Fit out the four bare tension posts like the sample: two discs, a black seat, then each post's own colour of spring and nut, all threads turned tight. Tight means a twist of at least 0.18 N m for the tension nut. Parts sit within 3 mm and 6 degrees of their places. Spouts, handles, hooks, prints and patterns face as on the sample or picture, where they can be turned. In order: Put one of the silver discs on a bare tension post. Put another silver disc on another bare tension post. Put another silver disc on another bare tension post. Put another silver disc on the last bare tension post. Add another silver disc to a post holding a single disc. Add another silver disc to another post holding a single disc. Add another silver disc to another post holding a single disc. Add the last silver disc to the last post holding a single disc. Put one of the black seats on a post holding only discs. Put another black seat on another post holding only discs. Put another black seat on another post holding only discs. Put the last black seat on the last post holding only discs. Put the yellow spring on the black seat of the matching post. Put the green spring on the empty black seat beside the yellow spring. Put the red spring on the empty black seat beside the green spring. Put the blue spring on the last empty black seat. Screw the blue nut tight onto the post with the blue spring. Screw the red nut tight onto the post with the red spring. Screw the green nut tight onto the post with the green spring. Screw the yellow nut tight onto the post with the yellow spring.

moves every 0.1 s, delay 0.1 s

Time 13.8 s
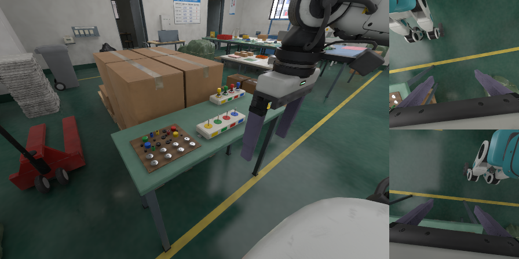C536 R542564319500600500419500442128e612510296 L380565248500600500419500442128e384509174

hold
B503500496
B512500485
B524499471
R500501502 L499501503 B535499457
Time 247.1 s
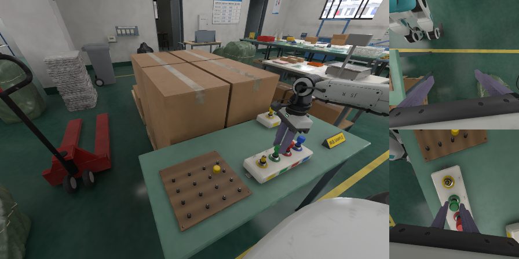C536 R585610365500600500486500599034e618532298 L380565248500600500419500441128e384509174

R500500500500446500500
R500500500500449500500
R500500500500468500500
hold
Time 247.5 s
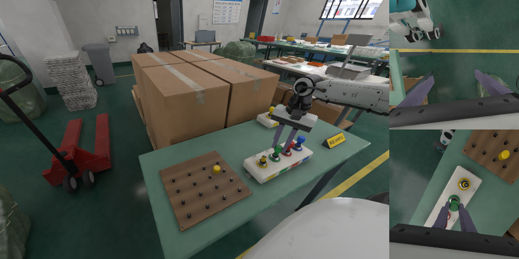C536 R585610365500600500419500558028e618532298 L380565248500600500419500441128e384509174

R500500500500499500492
hold
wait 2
R501500500500523500500
R501500500500546500500e500503501
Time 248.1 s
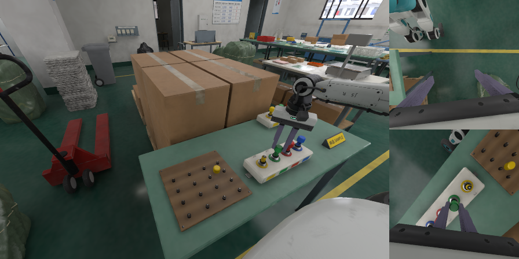C536 R585610365500600500414500551028e618532298 L380565248500600500419500441128e384509174

R500500500500554500500
R500500500500555500500
R500500500500555500500
R500500500500554500500
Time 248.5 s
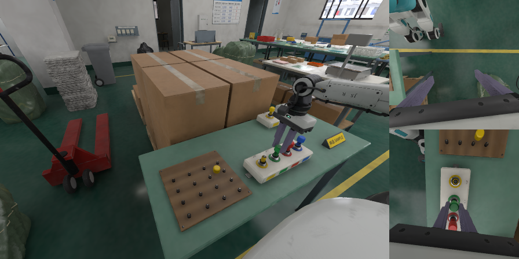C536 R585610365500600500473500596028e618532298 L380565248500600500419500441128e384509174

R500500500500554501500
R500500500500555501500
R500500500500555500500
R500500500500554500500e501503499
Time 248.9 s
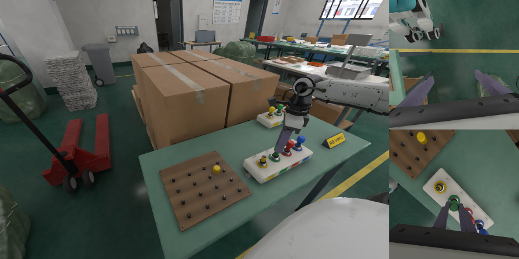C536 R585610365500600500553500585028e618532298 L380565248500600500419500441128e384509174

R501500500500554500500
R500500500499555500500
R500500500500555500500
R500500500500554500500
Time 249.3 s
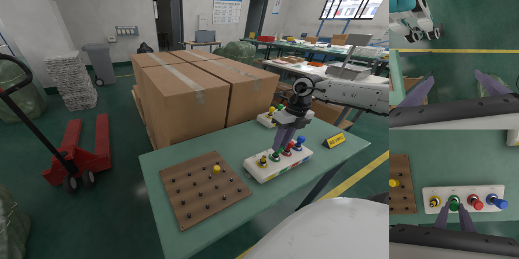C536 R585610365500600500598500518028e618532298 L380565248500600500419500441128e384509174

R501500500500554501500
R501500500500555500500
R501500500500555500500
R501500500500554500500
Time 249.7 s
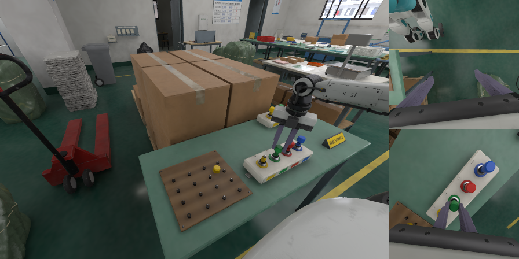C536 R585610365500600500579500439028e618532298 L380565248500600500419500441128e384509174

R501500500500554500500
R501500500500555500500e500503501
R501500500500555500500
R501500500500555500510
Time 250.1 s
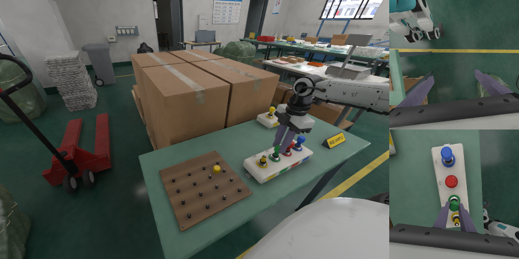C536 R585610365500600500508500400028e618532298 L380565248500600500419500441128e384509174

R501500500500554500507
R501500500500547500500
R501500500500509500500
R500500500500467500500
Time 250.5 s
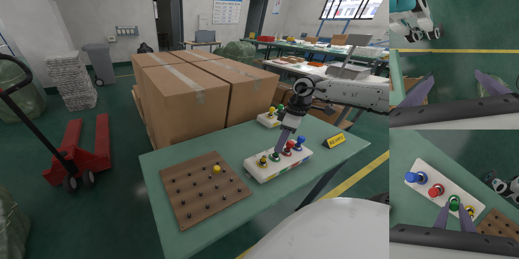C536 R585610365500600500435500424031e618531298 L380565248500600500419500441128e384509174

R499500500500448500500
R499500500500446500500
R500500500500446500500
R500500500500445499500e500504501
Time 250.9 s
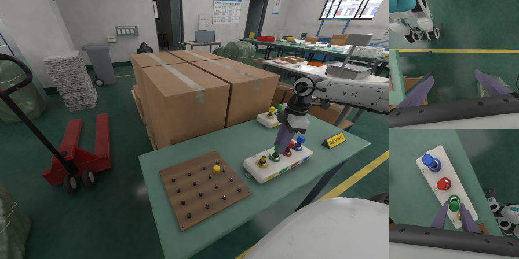C536 R585610365500600500494500400035e618531298 L380565248500600500419500441128e384509174

R500500500500445499500
R500500500500446500500
R500500500500446500500
R500500500500446500500
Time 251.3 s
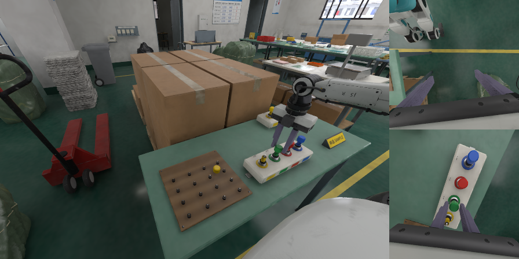C536 R585610365500600500570500428035e618532298 L380565248500600500419500441128e384509174

R500500500500445500500
R500500500500445500500
R500500500500446500500
R500500500500446501500e501503499
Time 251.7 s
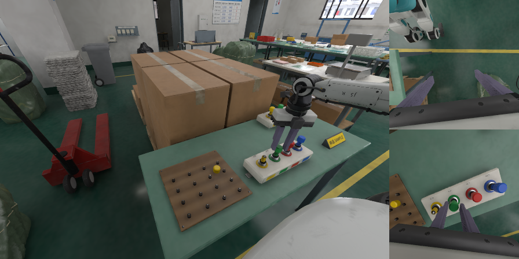C536 R585610365500600500600500504035e618531298 L380565248500600500419500441128e384509174

R500500500500446501500
R500500500500446500500
R500500500500446500500
R499500500500445500500
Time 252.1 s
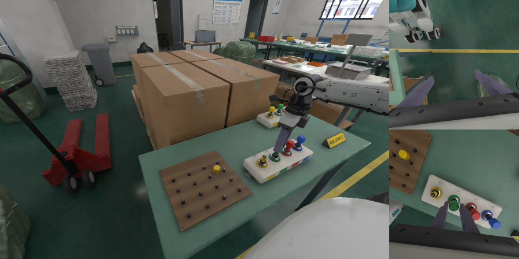C536 R585610365500600500565500576035e618532298 L380565248500600500419500442128e384509174

R500500500500445500500
R500500500500446500500
R500500500500446500500
R500500500500446500488
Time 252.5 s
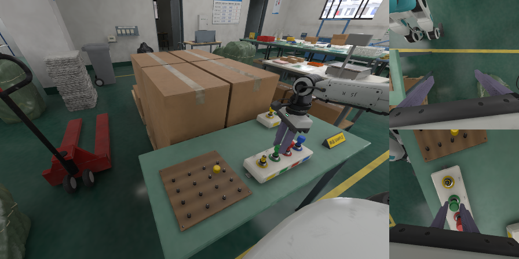C536 R585610365500600500487500599035e618532298 L380565248500600500419500441128e384509174

R500500500500446500500e501503499
R500500500500449500500
R500500500500468500500
hold
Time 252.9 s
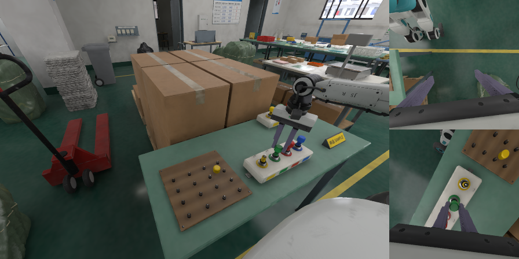C536 R585610365500600500419500559028e618533298 L380565248500600500419500442128e384509174

hold
R500500500500500500493
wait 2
R500500500500523500500
R500500500500546500500
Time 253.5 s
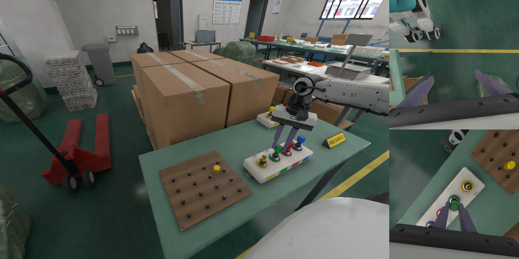C536 R585610365500600500414500551028e618532298 L380565248500600500419500441128e384509174

R500500500500554500500
R500500500500555500500
R500500500500555500500
R500500500500554500500
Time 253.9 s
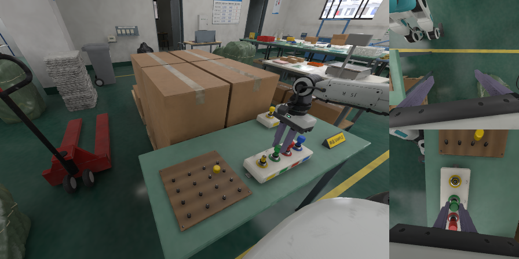C536 R585610365500600500473500596028e618532298 L380565248500600500419500441128e384509174

R500500500500554500500e501502499
R500500500500555500500
R500500500500555500500
R500500500500554500500
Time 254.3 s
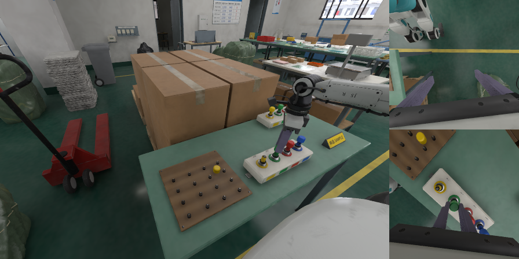C536 R585610365500600500554500584028e618532298 L380565248500600500419500442128e384509174

R500500500500554500500
R500500500500554500500
R500500500500555501500
R501500500500555501500
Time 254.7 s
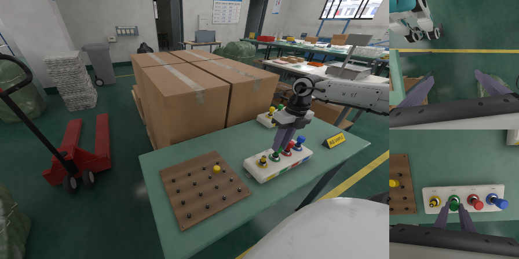C536 R585610365500600500598500518028e618532298 L380565248500600500419500441128e384509174

R501500500500554500500e501503499
R501500500500554500500
R501500500500555500500
R501500500500555500500
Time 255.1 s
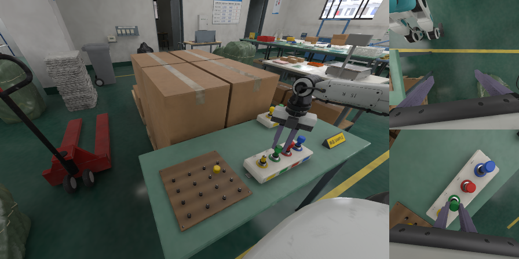C536 R585610365500600500579500439028e618532298 L380565248500600500419500441128e384509174

R501500500500555500500
R501500500500554500500
R501500500500554500500
R501500500500555500510
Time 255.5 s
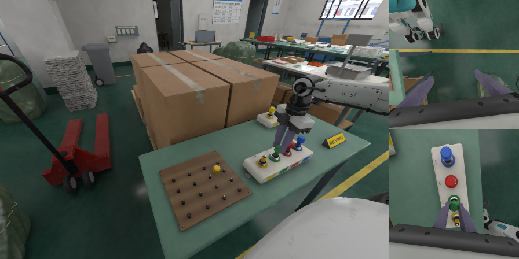C536 R585610365500600500508500400028e618531298 L380565248500600500419500441128e384509174

R501500500500555500507
R501500500500547500500e501502499
R501500500500508500500
R501500500500467500500
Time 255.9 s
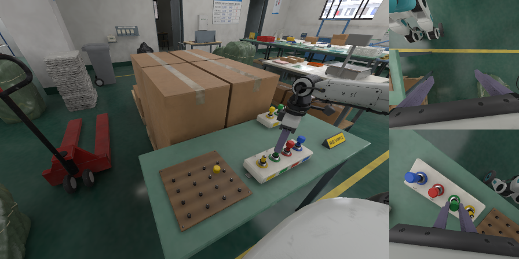C536 R585610365500600500435500424028e618532298 L380565248500600500419500442128e384509174

R500500499500449500500
R499500500500446500500
R499500500500445500500
R500500500500445500500
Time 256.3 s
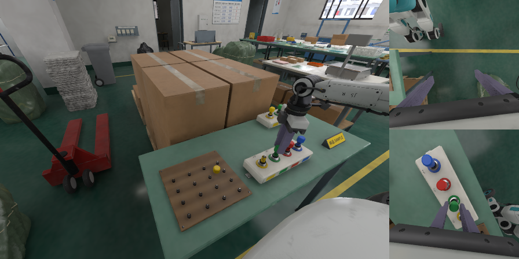C536 R585610365500600500493500400035e618532298 L380565248500600500419500442128e384510174

R500500500500446500500
R500500500500446500500
R500500500500446500500e501503499
R500500500500446500500
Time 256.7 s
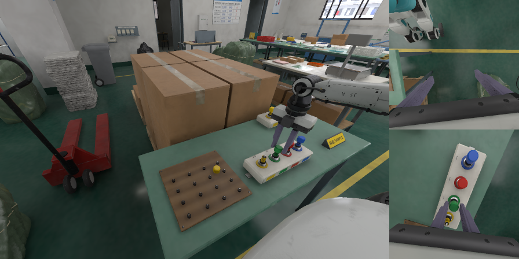C536 R585610365500600500569500428035e618531298 L380565248500600500419500441128e384510174

R499500500500445500500
R500500500500445500500
R500500501500446501500
R500500501500446500500
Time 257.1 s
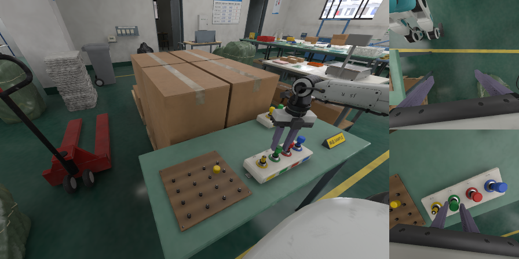C536 R585610365500600500600500503035e618532298 L380565248500600500419500441128e384510174

R500500500500446500500
R500500499500446500500
R500500500500446500500e501503499
R500500500500445500500
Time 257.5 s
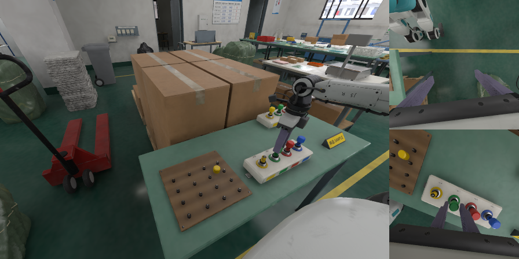C536 R585610365500600500565500576035e618532298 L380565248500600500419500441128e384510174

R500500500500445500500
R500500500500446500500
R500500500500446500500
R500500500500446500488
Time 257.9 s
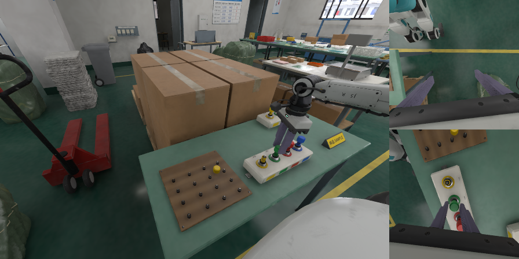C536 R585610365500600500488500599035e618532298 L380565248500600500419500441128e384510174

R500500500500446500500
R500500500500449500500
R500500500500468500500
hold
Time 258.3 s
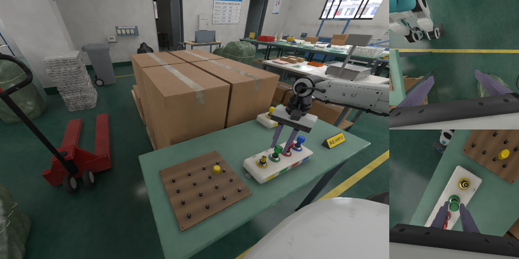C536 R585610365500600500420500560031e618532298 L380565248500600500419500441128e384510174

hold
hold
R501500500500500500492
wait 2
R500500500500523500500e500504501
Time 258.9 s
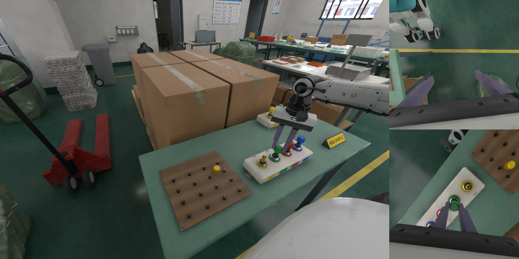C536 R585610365500600500414500552028e618532298 L380565248500600500419500441128e384510174

R500500500500546500500
R500500500500554500500
R501500500500554500500
R501500500500554500500
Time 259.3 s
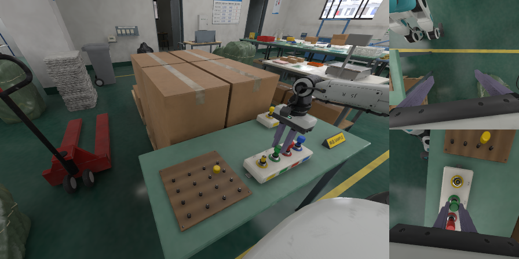C536 R585610365500600500464500593028e618533298 L380565248500600500419500441128e384510174

R501500500500555500500
R500500500500555500500
R500500500500554500500
R500500500500554500500
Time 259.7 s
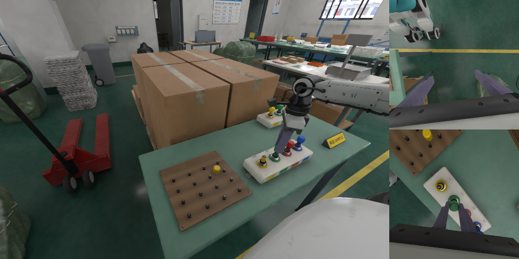C536 R585610365500600500544500590028e618532298 L380565248500600500419500441128e384509174

R501500500500555501500e500503501
R501500500500555501500
R501500500500554500500
R500500500499554500500
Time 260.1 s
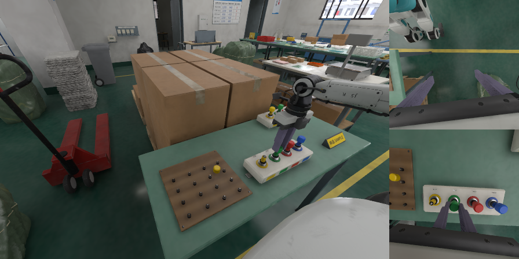C536 R585610365500600500596500527028e618532298 L380565248500600500419500441128e384509174

R500500500499555500500
R500500500500555500500
R501500500500554500500
R501500500500554500500
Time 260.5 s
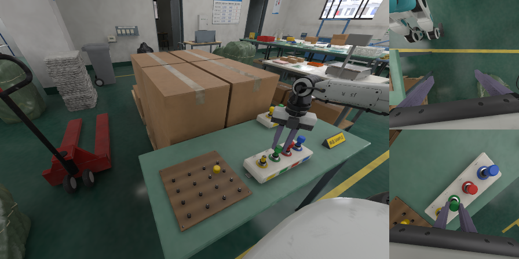C536 R585610365500600500585500447028e618532298 L380565248500600500419500441128e384509174

R501500500500554500500
R501500500500554500500e501502499
R501500500500555500500
R501500500500555500500
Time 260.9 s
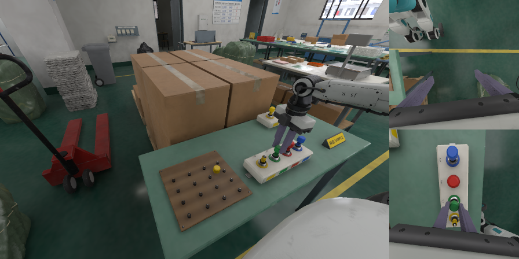C536 R585610365500600500519500402028e618532298 L380565248500600500419500442128e384510174

R501500500500554500510
R501500500500554500507
R501500500500547500500
R501500500500509500500
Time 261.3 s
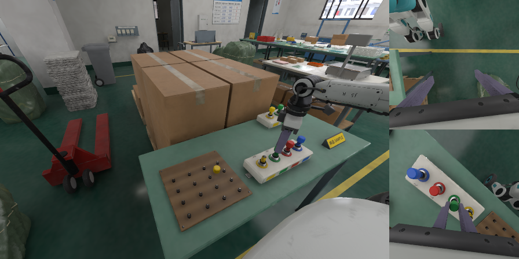C536 R585610365500600500441500419028e618531298 L380565248500600500419500441128e384510174

R500500500500467500500
R499500500500449500500
R499500500500446499500
R500500500500445499500e500504501
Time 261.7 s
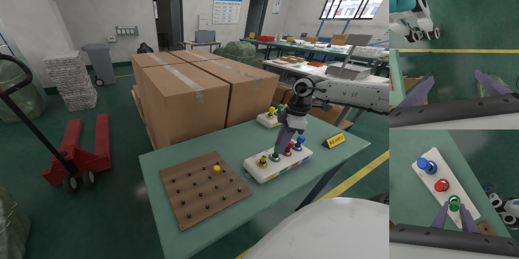C536 R585610365500600500483500401035e618531298 L380565248500600500419500441128e384510174

R500500500500445500500
R500500500500446500500
R500500500500446500500
R500500500500445500500
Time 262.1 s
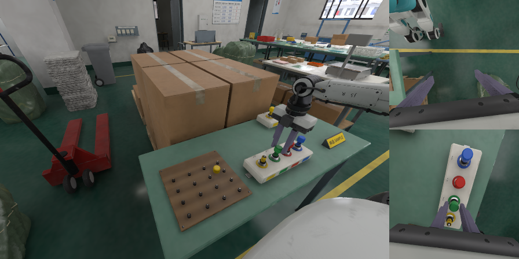C536 R585610365500600500562500421035e618532298 L380565248500600500419500441128e384510174

R500500500500445500500
R500500500500446500500
R500500500500446500500e501503499
R500500500500446500500
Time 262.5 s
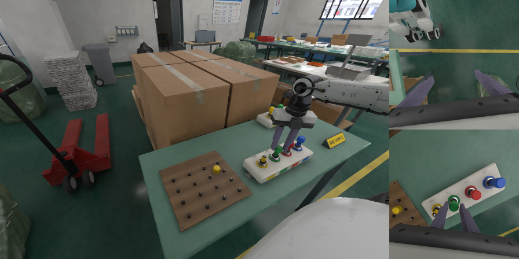C536 R586610365500600500600500493035e618532298 L380565248500600500419500441128e384510174

R499500500500446500500
R500500500500446500500
R500500500500445500500
R500500500500445500500
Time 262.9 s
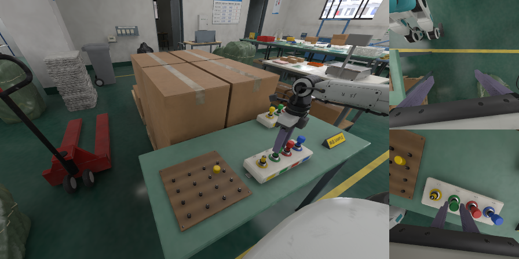C536 R585610365500600500573500569035e618532298 L380565248500600500419500441128e384509174

R500500500500446500500
R500500500500446500500
R500500500500446500500
R500500500500446500500e501503499
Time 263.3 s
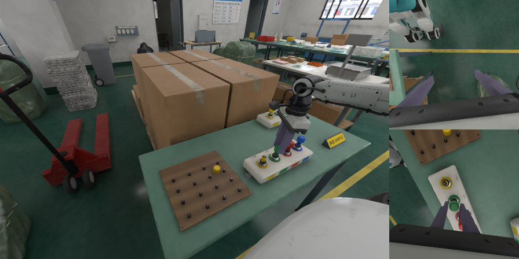C536 R585610365500600500498500600035e618532298 L380565248500600500419500442128e384509174

R500500500500446500500
R500500500500445500500
R500500500500445500488
R500500500500446500500
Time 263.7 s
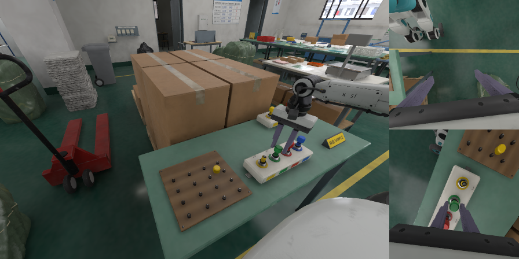C536 R585610365500600500424500565035e618532298 L380565248500600500419500441128e384509174

R500500500500450500500
R500500500500469500500
R500500500500489500500
hold
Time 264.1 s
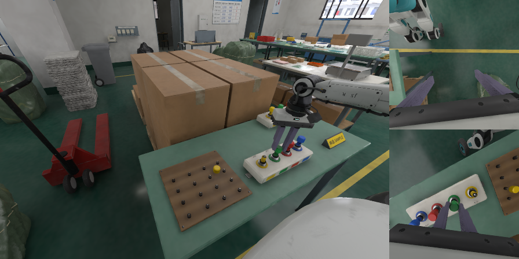C536 R585610365499600500401499513028e618532298 L380565248500600500419500441128e384509174

hold
R501500500500500499493
hold
R501500500500500500504
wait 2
R500500500500523500500
R500500500500547500500
R501500500500554500500e500503501
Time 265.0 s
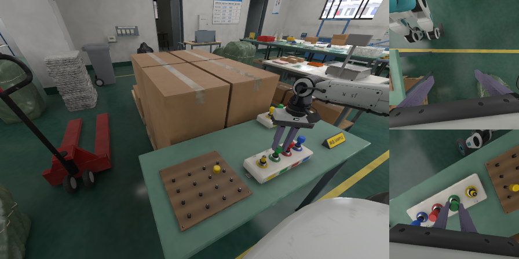C536 R585610365500600500403500526028e618532298 L380565248500600500419500441128e384509174

R501500500499554500500
R501500500499555500500
R501500500500555500500
R501500500500554499500
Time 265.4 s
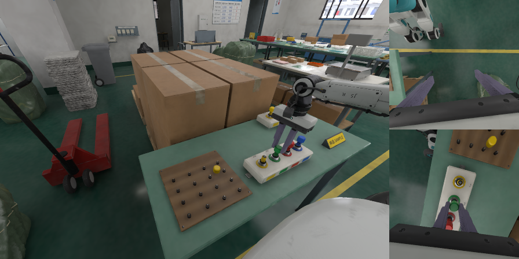C536 R585610365499600500454500589028e618533298 L380565248500600500419500441128e384509174

R501500500500554500500
R500500500500555500500
R500500500500555500500
R501500500500554500500
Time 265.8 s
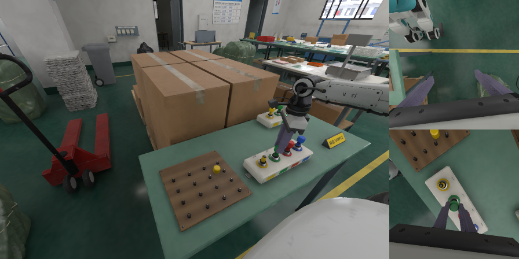C536 R585610365500600500535500594028e618532298 L380565248500600500419500441128e384509174

R501500500499554500500e500504501
R501500500499555500500
R500500500500555500500
R500500500500554500500
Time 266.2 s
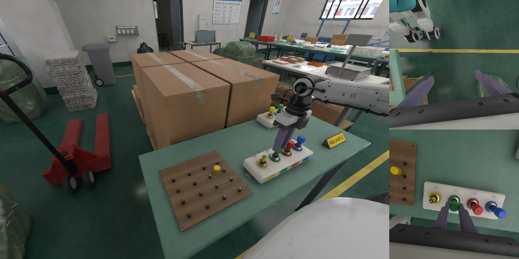C536 R585610365500600500593500537028e618532298 L380565248500600500419500441128e384509174

R501500500500554500500
R501500500500555500500
R501500500500555500500
R501500500500554500500
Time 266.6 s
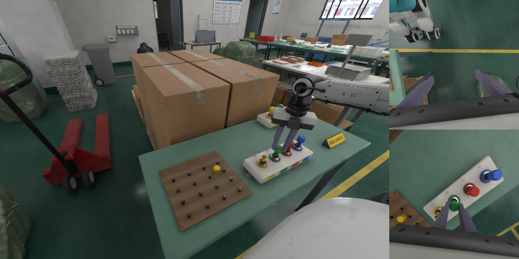C536 R585610365500600500590500456028e618532298 L380565248500600500419500441128e384509174

R501500500500554500500
R501500500500555500500e501502499
R501500500500555500500
R501500500500554500500
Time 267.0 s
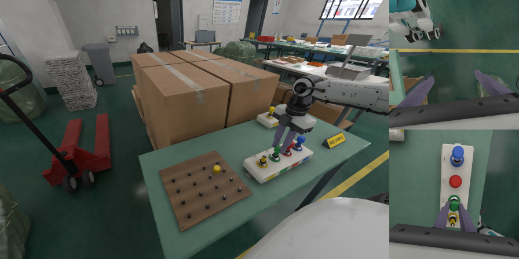C536 R585610365500600500528500404028e618532298 L380565248500600500419500442128e384509174

R501500500500554500510
R501500500500555500507
R501500500500547500500
R501500500500508500500
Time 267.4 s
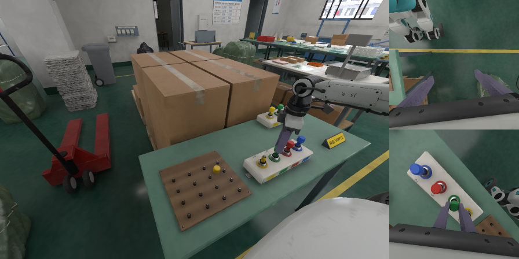C536 R585610365500600500448500415028e618531298 L380565248500600500419500441128e384510174

R500500500500467500500
R499500500500449500500
R499500500500446500500e500504501
R500500500500446500500
